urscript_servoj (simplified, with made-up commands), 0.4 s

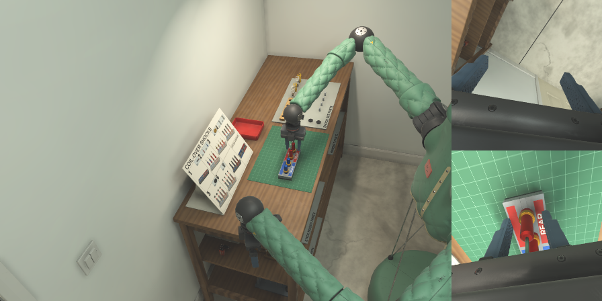R joints -48 113 36 121 95 -69 -25, 627 -425 55, 0 0 -100, -95 33 0, 45. L joints 91 46 -77 96 92 -103 50, 822 257 230, 0 0 -100, 0 100 0, 110. Torso joints 582. Base. Camera 755 1018 1395, 10 -73 -67, -99 -3 -12
right: servoj([-0.8458, 1.9672, 0.6256, 2.1120, 1.6621, -1.2114, -0.4436])
right: rq_move(150)
left: servoj([1.5939, 0.8032, -1.3464, 1.6718, 1.6053, -1.8051, 0.8740])
left: rq_move(0)
set_torso([0.582])
set_base([0.000, 0.000, 0.0000])

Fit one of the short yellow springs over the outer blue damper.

right: servoj([-0.7270, 1.9142, 0.6286, 2.1038, 1.7247, -1.3268, -0.5069])
left: servoj([1.5944, 0.8028, -1.3464, 1.6723, 1.6054, -1.8057, 0.8749])
set_base([0.000, 0.000, -0.0003])
